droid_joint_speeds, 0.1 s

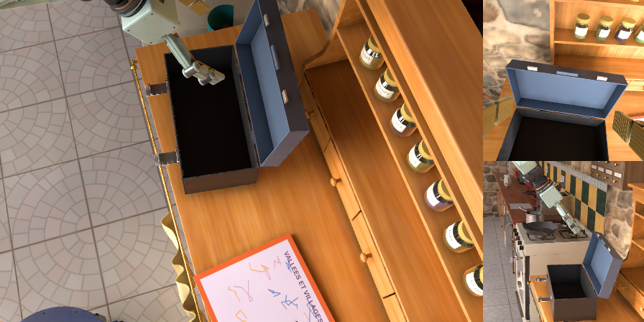R joints 48 28 101 128 -36 89, 504 -753 416, -7 -61 -79, -99 12 0, 176. Torso joints 234. Camera -147 -578 1358, 35 -15 -92, -30 -95 4

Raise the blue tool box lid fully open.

[-0.02, 0.00, 0.01, -0.01, -0.01, 0.02, 0.00, 0.000]
